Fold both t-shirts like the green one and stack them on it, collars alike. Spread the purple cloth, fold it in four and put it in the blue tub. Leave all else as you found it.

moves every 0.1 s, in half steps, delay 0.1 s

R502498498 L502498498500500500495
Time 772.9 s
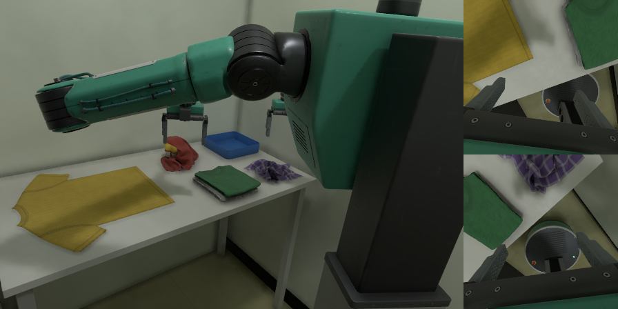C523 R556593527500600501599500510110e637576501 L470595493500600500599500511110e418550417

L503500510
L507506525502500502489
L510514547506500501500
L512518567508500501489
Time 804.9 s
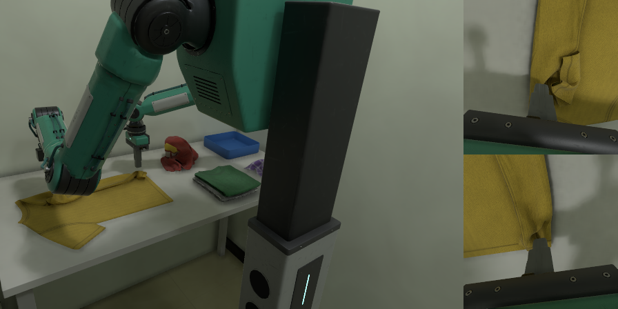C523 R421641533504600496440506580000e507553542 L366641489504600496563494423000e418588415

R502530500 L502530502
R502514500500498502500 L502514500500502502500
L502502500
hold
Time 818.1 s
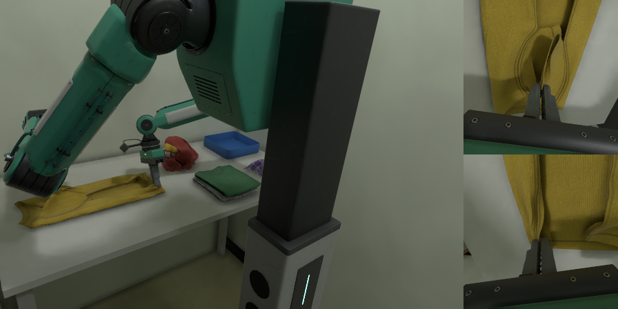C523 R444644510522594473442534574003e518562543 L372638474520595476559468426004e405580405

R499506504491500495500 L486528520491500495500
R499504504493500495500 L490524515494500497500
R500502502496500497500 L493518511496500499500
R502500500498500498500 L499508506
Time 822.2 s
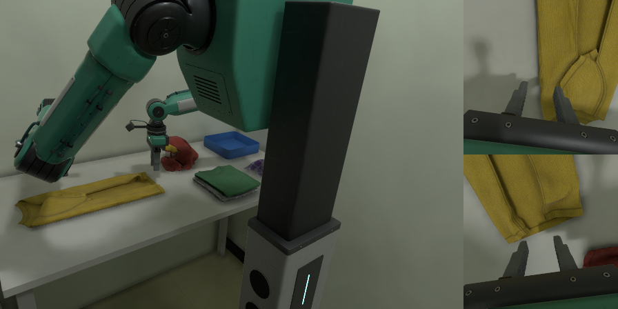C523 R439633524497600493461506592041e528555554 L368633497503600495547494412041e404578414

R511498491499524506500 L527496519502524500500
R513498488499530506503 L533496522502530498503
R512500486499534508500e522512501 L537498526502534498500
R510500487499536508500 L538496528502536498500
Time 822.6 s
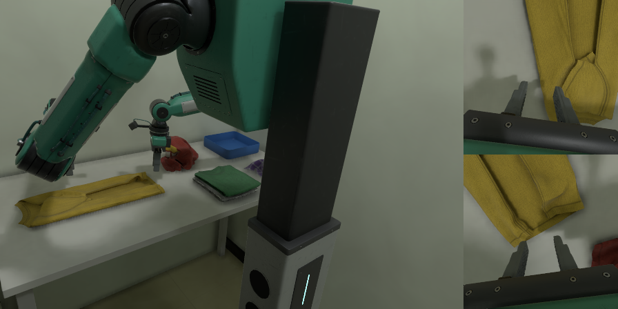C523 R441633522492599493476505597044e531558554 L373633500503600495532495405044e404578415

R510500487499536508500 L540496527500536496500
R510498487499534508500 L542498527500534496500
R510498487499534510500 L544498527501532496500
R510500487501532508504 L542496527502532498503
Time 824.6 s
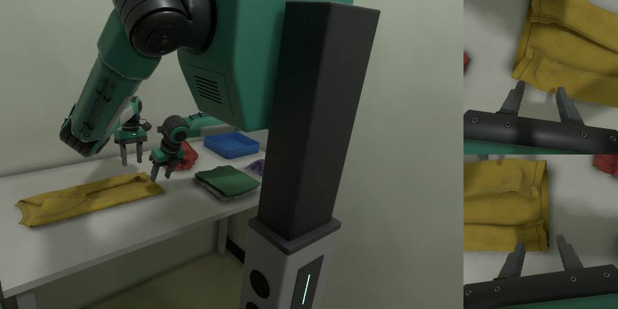C523 R446639509471594519572507569051e545579538 L419637530506599484427493432050e417575447

R499530490502510504500e496512484 L535540510496514500500
R501522492500506504500 L527528509496510500500
R500510496 L515514504
hold
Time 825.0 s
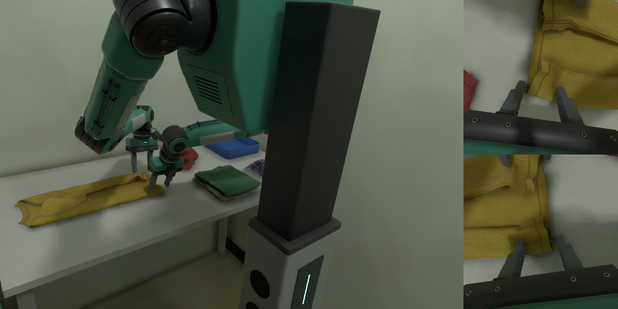C523 R446645508470593522576509564051e545581535 L426645533504598481421491439050e422575452

hold
hold
hold
hold
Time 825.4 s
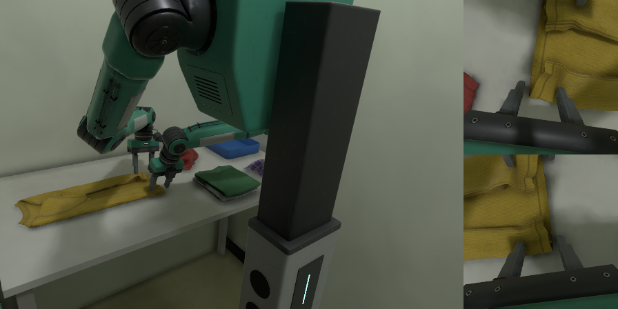C523 R446645508470593522576509564051e545581535 L426645533504598481421491439050e422575452

R500500498 L500498496
hold
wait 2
L500500498
R500500498 L502502498
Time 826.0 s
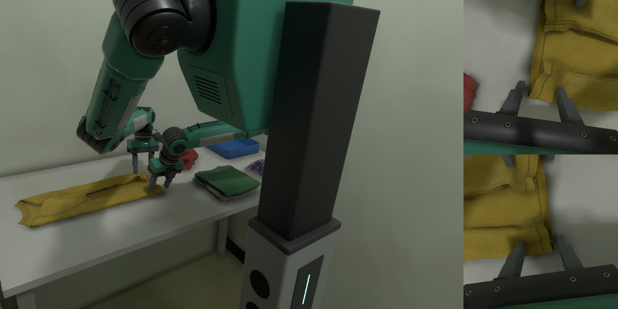C523 R446645508470593522576509564051e545581535 L426645533504598481421491439050e422575452

R500502498 L502504498
R500504500 L502506498
R500504500 L502506498
R500504500 L502504498
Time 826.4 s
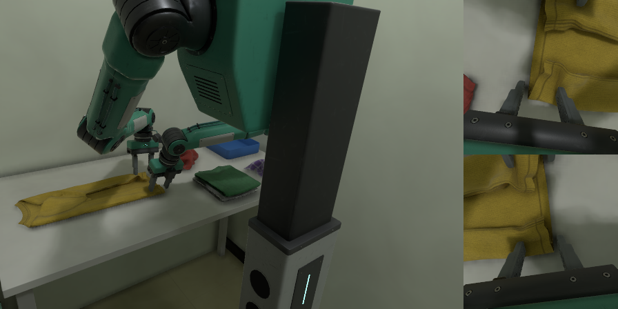C523 R445646508470593522576509564051e545581535 L426647533504598481421491439050e422575452

R500504500 L501504496
R500502500 L501504496
R500502500 L501504496
R500504500 L502504498
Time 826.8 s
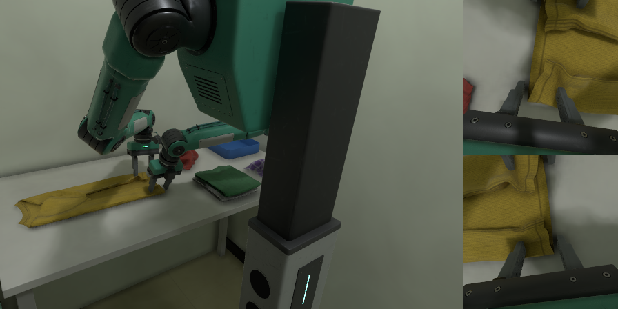C523 R445647508470593522576509564051e545582535 L426648532504598481421491439050e422576452

R500504500 L502506498
R498502500 L502504498
R498502500 L502504498
R500504500 L502504498
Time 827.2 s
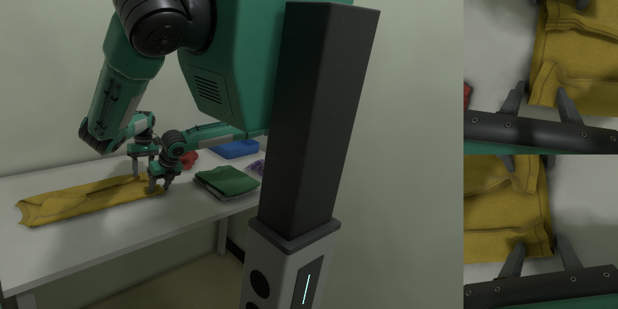C523 R445648508470593522576509564051e545582534 L426649532504598481421491439050e423576452

R500502498500500500494 L500504496500500500495
R500500496 L499506494
R498500496500500500491 L497504494500500500494
R496500497 L495504493
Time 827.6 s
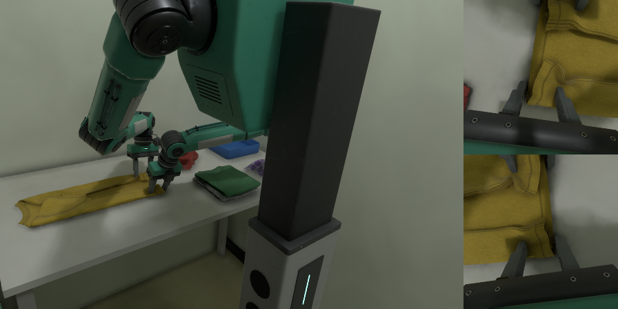C523 R444649508470593522576509564039e544582534 L426650532504598481421492439040e423576451

R496500497500500500495 L493502491500500502494
R496502497
R496502497500500500494 L497504492500500500495
R495502495500500500500 L495504493
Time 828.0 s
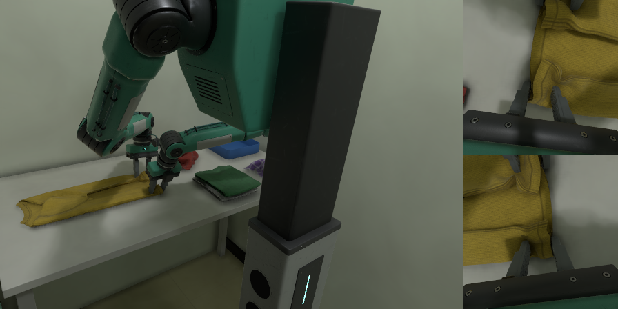C523 R444649508471593522576509564035e543582533 L425650531503598482421491439034e422576450

R496502497500500500495 L495504493498500500494
R495502495 L495504493
R498502496500500500495 L495504495500500500495
R498502496 L495504493
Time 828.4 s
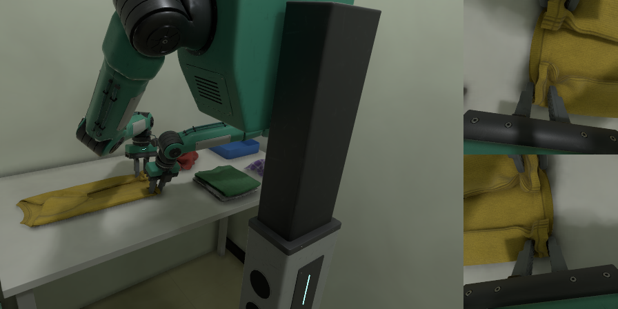C523 R442649507470593522576509564019e542582533 L424650531503598481421491439018e421576450

R498502496502500500494 L495504493500500498494
R496504497 L495504493
R495504495500500498494 L495504493500500500494
R495502493500500498494 L493502491500500500494
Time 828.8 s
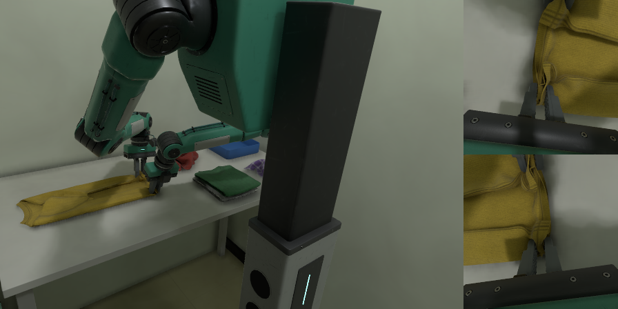C523 R442649507470593523576509564013e541582532 L423650530504598481421491439013e421576449

R495502495 L493504491
R498504496500500500500
hold
L500502496
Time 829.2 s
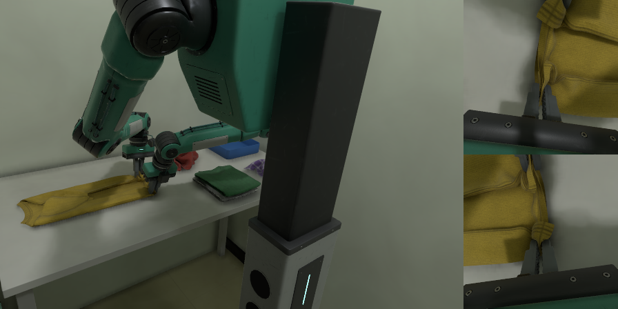C523 R441649506471593522576509564006e540583531 L422650529504598481421491439006e420576448

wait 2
R502494498 L500492496
R502482498502502498500 L500480496500500498500
R504468500503502496490 L502468500501500496500
R506460501503502496500 L504456503503500496500
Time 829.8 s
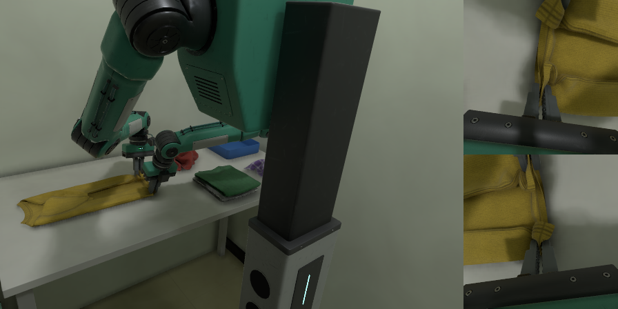C523 R441647506471593523576508564006e540583532 L422648529504598481421492439006e419576448

R511454505503502496500 L509452507
R515452508504502498500 L513450510503498496500
R520452514504502498500e505484524 L520452514
R524454517506502497500e507482527 L524452517501500496500
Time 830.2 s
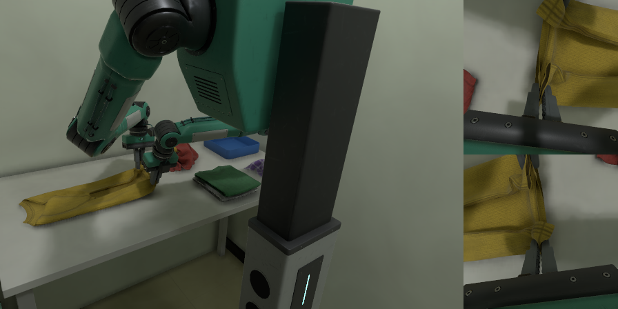C523 R443638507474593526577504563005e540581534 L424639531507598484421496439006e417575447

R529456521506502497500 L529454523501500496490
R533458524506502497500 L533456524504498498500
R535462526504502500500 L535462524
R535468524 L535468524502500498500
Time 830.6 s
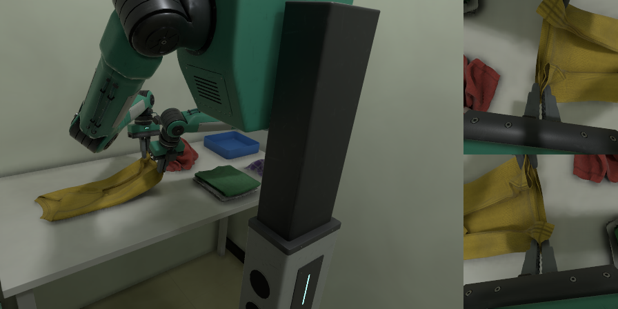C523 R449627512476592530578500562005e545577541 L430628536510599486422499438005e419573452

R535472524502500502500 L535472526
R535476526 L533476526
R536478528504500500500e533482526 L535478526
R538480528e533480526 L537478526
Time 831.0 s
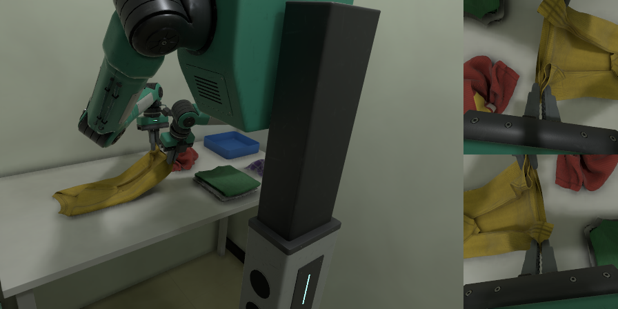C523 R457622518475592531578500562005e553574546 L437622542511598486421500438005e423571458

R540480527502500502500e539482523 L540480527
R540482529e545482523 L540482529
R540486529e545482519 L542486529
R538490528502502500500e542482517 L540488527
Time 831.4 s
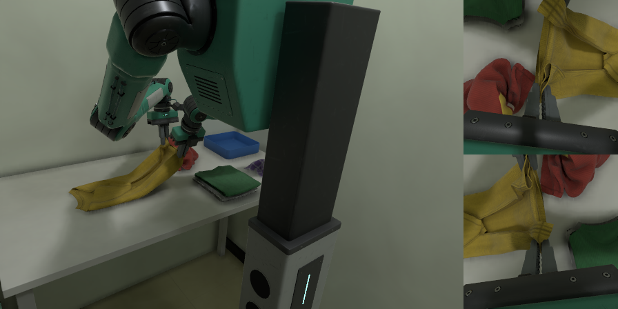C523 R464618524474591532578500562005e560571550 L445619548511598486421500438005e427569463

R531494520 L531492520
R522496515502500500500 L522494513
R511498507 L511498507
hold
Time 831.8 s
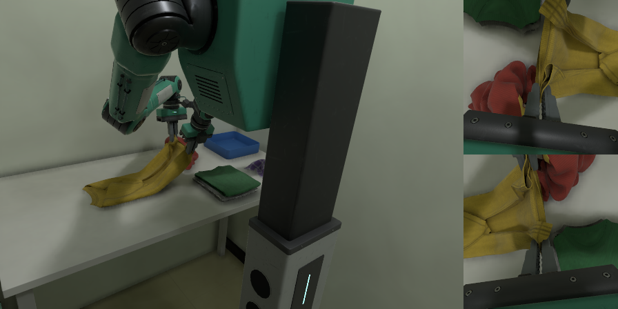C523 R471617529474591533578500562005e568568552 L452618553511598486421500438005e432566469

hold
hold
hold
hold
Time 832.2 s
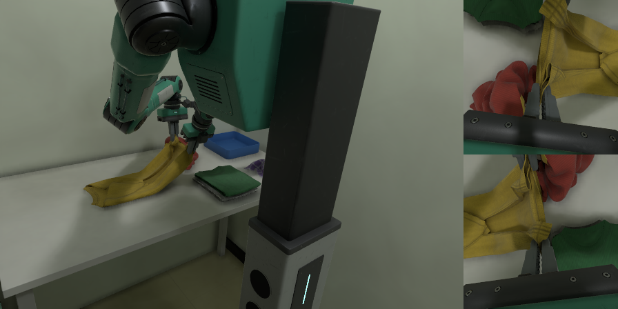C523 R471617529474591533578500562005e569568553 L452618553511598486421500438005e432566469

hold
R493492491 L491492491
R482486484502500502500 L482486482
R471482475 L471482475
R464482470502500502500 L464480470502500498500
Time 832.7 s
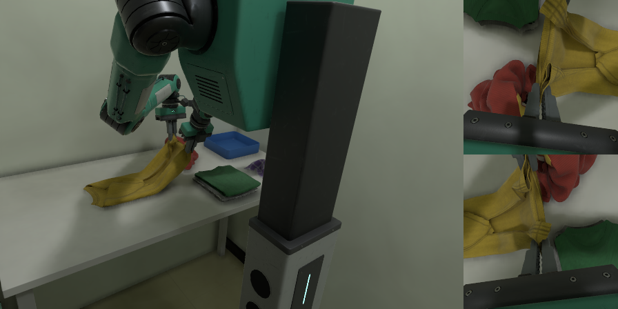C523 R468615527473590534578500562005e564569552 L449616551511598486421500438005e429567466

R460480467502500502500 L460480467
R455482465502500502500e442508489 L457480463502498498500
R455484463502500502500 L457484463503498496500
R455488463502500502500 L455490463
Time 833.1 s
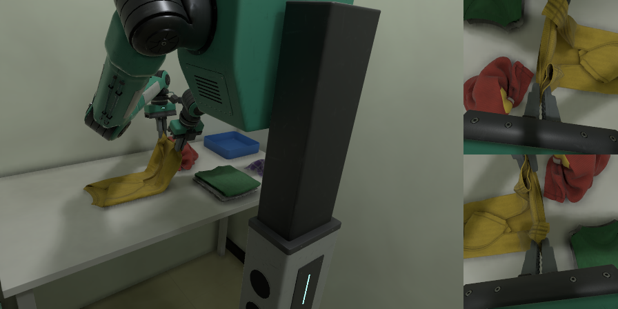C523 R460612521472590535578500562005e556571549 L441612545512599488422502437005e423569461

R457492463502500502500 L455492465501500496500
R457496463502500502500 L455494465501500496500
R455502463e447506476 L457500463503498496500
R455504463e447504476 L455506463503498496500
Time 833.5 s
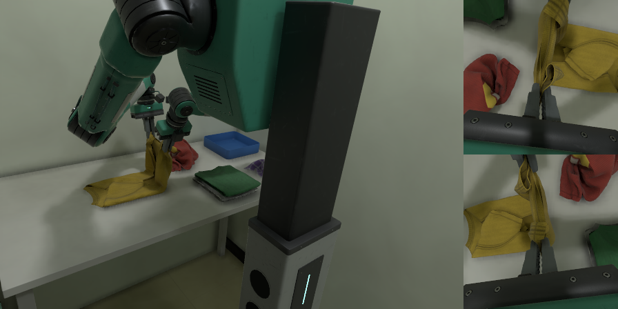C523 R449611512472589536578500562005e541574543 L430611536516598491423507437005e414571450

R455506463502500502500e450506474 L455508463503500496500
R455508463e454508469 L455508465505500495500
R457510463e456506469 L457512465505498495500
R459514465e458504469 L457514465503498494500
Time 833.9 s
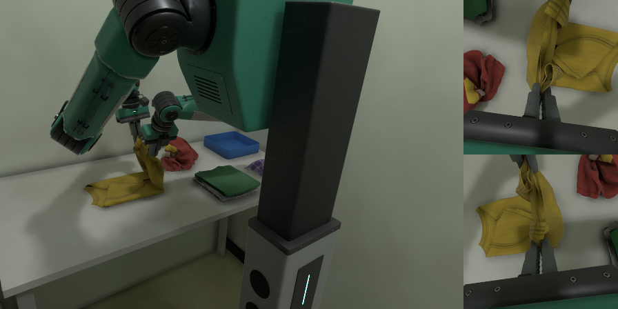C523 R440613505471588537579500562005e533575538 L421613530519598494423511437005e410573442

R460516467e460504469 L459514465503498494500
R462516466e462504468 L462516466505498495500
R464520468e464504468 L464522470505500495500
R464524470502502500500e464502466 L464526470503500496500
